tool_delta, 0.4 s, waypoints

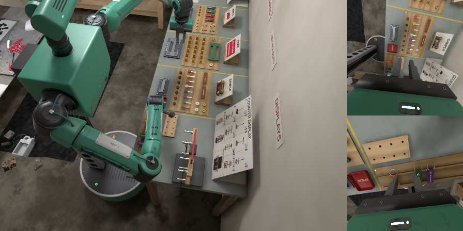R -88 1189 675, -3 100 0, -17 0 -99, 40. L 44 838 977, -1 100 0, 99 1 -17, 21. Base. Camera 1299, 1 85 52, 100 -1 0

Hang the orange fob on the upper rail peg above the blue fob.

R454448540501459500500 L500500500500500500500 B500500500
